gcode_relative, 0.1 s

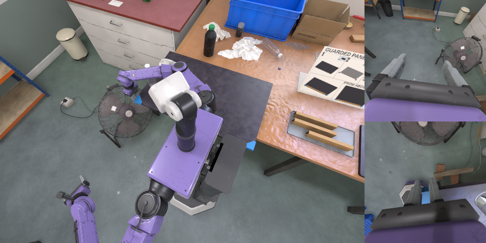R 598 -259 835, 1 0 -100, 3 -100 0, 22. L 518 378 905, 82 -14 -56, -16 -99 0, 94. Base. Camera -52 184 1823, 23 -38 -90, -89 -46 -4

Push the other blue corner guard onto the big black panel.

T1 G91 G1 X3.5 Y0.4 Z12.0
